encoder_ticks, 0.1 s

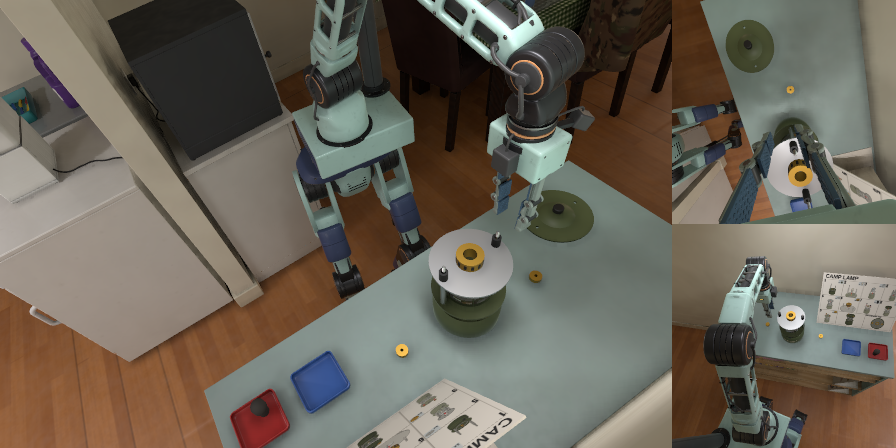R joints -14 23 4 90 -2 67 -82, 515 148 1106, 1 -1 -100, 98 18 1, 38. Torso joints 394. Base. Camera 878 -192 1706, -63 7 -77, 34 92 -20
1886,2304,2093,3072,2022,2814,1121,38,394,0,0,2048

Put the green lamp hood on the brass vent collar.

1839,2317,2107,3108,2014,2767,1185,38,394,0,0,2048
